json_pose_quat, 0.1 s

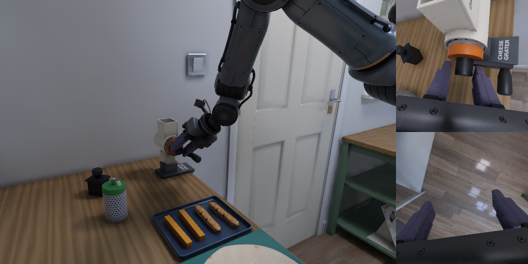R 319 38 322, -3 16 -99, 83 -55 -11, 94. L 343 675 119, 41 60 -68, 34 -80 -50, 37. Base. Camera -436 716 420, 95 -12 -30, -12 -99 1
{"right": {"position": [0.319, 0.038, 0.322], "rotation": [0.079, -0.880, -0.469, -0.027], "gripper": 0.094}, "left": {"position": [0.343, 0.675, 0.119], "rotation": [0.303, -0.912, -0.101, -0.259], "gripper": 0.037}, "base": [0.000, 0.000, 0.000]}

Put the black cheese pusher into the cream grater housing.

{"left": {"position": [0.341, 0.674, 0.120], "gripper": 0.042}}
